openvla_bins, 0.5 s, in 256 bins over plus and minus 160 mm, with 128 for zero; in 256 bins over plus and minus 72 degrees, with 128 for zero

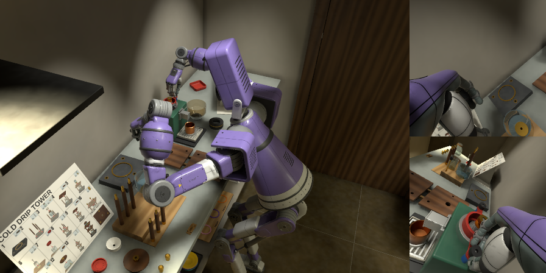R -164 -241 2016, -1 77 63, -54 53 -65, 17, tips 15 30 124, 24 63 125, 7 62 126, -10 40 66. L -240 12 1445, -1 77 64, 85 34 -40, 43, tips 15 -18 124, 24 -75 126, 6 -76 125, -10 -40 66. Base. Camera 1313, 1 -77 -64

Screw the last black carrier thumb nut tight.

128 128 128 128 201 188 0 130 147 119 127 118 124 127 118 123 128 128 125 128 128 128 128 128 128 112 128 128 128 128 128 128 128 128 128 128 128 128 128 128 128
